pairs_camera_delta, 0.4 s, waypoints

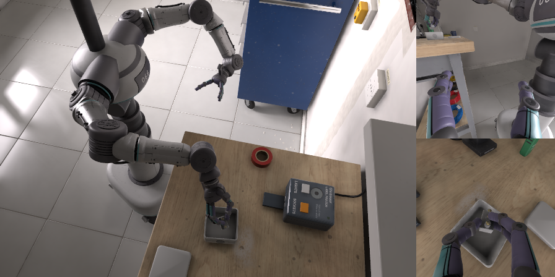R 38 199 773, 30 92 27, -80 39 -45, 10, tips 0 -10 95, 8 9 95, -8 13 97. L 1 -166 1144, -55 74 -40, -83 -40 40, 83, tips 0 50 96, 8 -49 97, -8 -49 97. Camera 1732, 0 -55 -84

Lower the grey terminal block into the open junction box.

R: position x=-4 y=+3 z=-2 rotation rx=-0.2 ry=+0.0 rz=+0.8 grip=-10 thumb thumb_x=+0 thumb_y=+11 thumb_z=-5 index index_x=+0 index_y=-6 index_z=-2 middle middle_x=+0 middle_y=-14 middle_z=-5 | L: position x=+0 y=+0 z=+0
